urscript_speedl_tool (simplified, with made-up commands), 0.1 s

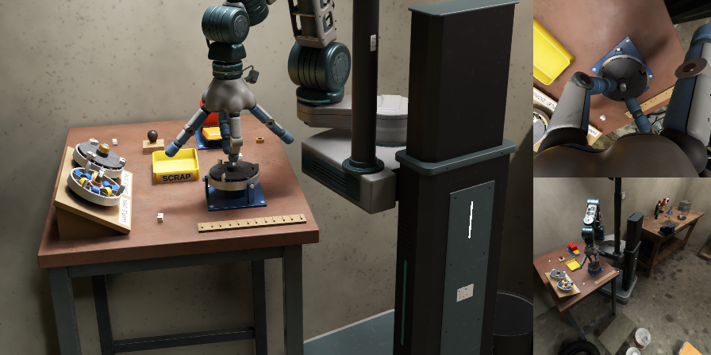R -92 610 1546, -1 100 -1, 26 -1 -97, 29, tips 0 -26 156, 123 0 139, 0 22 155, -123 0 140. Base. Camera 714, -1 40 92, 100 3 0

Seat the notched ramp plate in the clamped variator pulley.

speedl(in_tool([0.005, -0.003, 0.052, 0.00, 0.00, 0.00]), a=5)
rq_move(195)
set_thumb([0.000, 0.000, 0.000])
set_index([0.000, 0.000, 0.000])
set_middle([0.000, 0.000, 0.000])
set_ring([0.000, 0.000, 0.000])
set_base([0.000, 0.000, 0.00])
